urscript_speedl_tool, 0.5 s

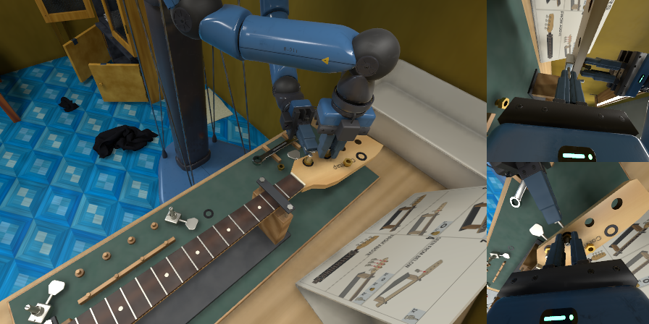R 208 441 390, 0 100 0, 100 0 0, 16. L 187 481 432, 17 0 -99, 0 -100 0, 4. Base. Camera 605, 4 78 62, 100 -6 0

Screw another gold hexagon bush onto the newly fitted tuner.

speedl(in_tool([0.001, 0.000, 0.000, 0.00, 0.01, 2.08]), a=5) # right
rq_move(255) # right
speedl(in_tool([0.000, 0.000, 0.000, 0.00, 0.00, 0.00]), a=5) # left
rq_move(255) # left
set_base([0.000, 0.000, 0.000])
